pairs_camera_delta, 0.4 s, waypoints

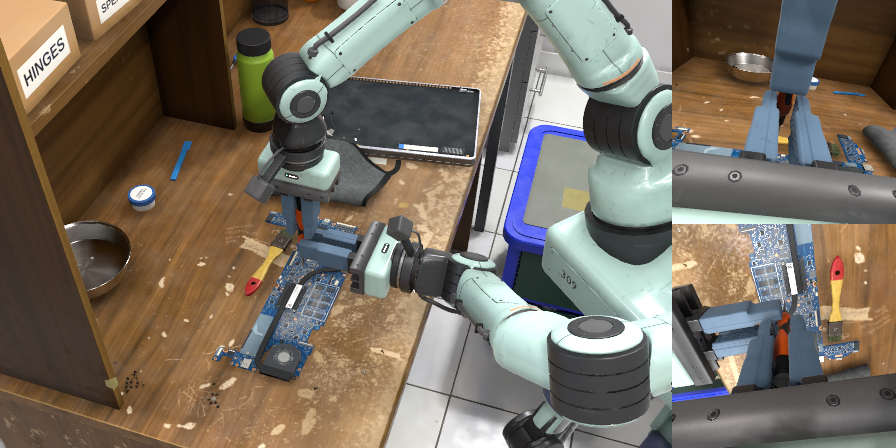R -46 1 1104, 1 71 70, -94 -23 25, 15. L -34 27 1125, -94 -22 27, 34 -66 67, 15. Camera 925, -1 -71 -70

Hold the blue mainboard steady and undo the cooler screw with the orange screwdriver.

R: position x=-9 y=+19 z=-4 rotation rx=+0.1 ry=+10.3 rz=+10.1 grip=-14 | L: position x=+28 y=+55 z=+49 rotation rx=-7.3 ry=+13.9 rz=-14.1 grip=-14
